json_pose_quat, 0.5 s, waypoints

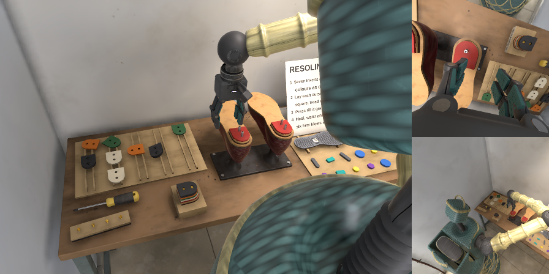R 630 -173 240, 0 -1 -100, 15 99 -1, 62. Base. Camera 2 204 822, 66 -32 -67, -41 -91 3
{"arm": {"position": [0.630, -0.173, 0.240], "rotation": [0.001, 0.076, 0.997, -0.003], "gripper": 0.062}, "base": [0.000, 0.000, 0.000]}

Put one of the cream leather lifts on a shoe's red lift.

{"arm": {"position": [0.707, -0.033, 0.207], "rotation": [0.000, 0.070, 0.998, -0.001]}}
